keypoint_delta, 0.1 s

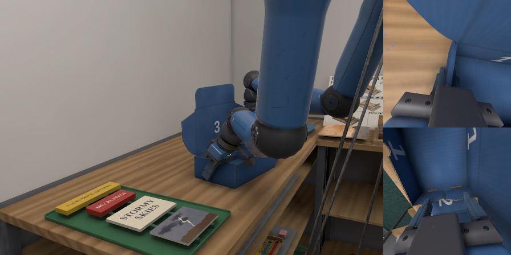R 215 313 1149, -1 100 2, -77 -2 64, 79. L 45 369 980, -41 85 34, 67 2 74, 14. Base. Camera 394, -1 21 98, 100 3 0

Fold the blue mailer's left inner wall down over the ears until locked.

R501514501507498494501502500 L498516500493499496499498502 B500500500
